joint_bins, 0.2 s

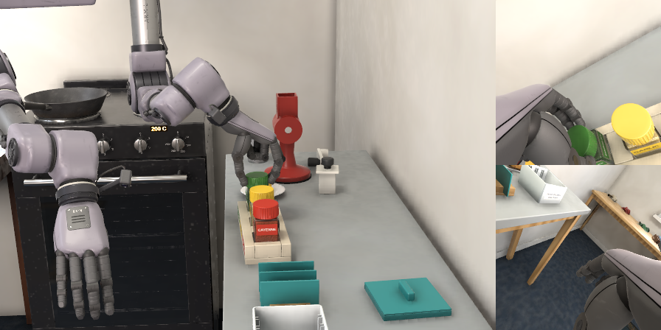R joints 33 -19 45 152 44 -161, 621 42 861, 0 0 -100, 100 0 0, 96, tips 15 -12 123, 26 105 124, 5 106 125, -16 106 122, -40 102 103. L joints 2 -1 99 -39 -100 84, 398 372 937, 0 0 -100, 2 -100 0, 39, tips 15 -19 124, 23 -72 125, 5 -74 125, -11 -40 64, -27 -38 58. Torso joints 663. Base. Camera 1597 6 1352, -92 26 -30, 28 96 -2

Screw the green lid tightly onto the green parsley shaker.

127 128 129 128 128 128 255 128 128 128 128 128 128 128 128 128 128 128 128 128 128 128 119 129 135 131 144 110 59 128 116 124 127 134 127 128 133 127 128 128 126 128 128 127 128 128 128 128
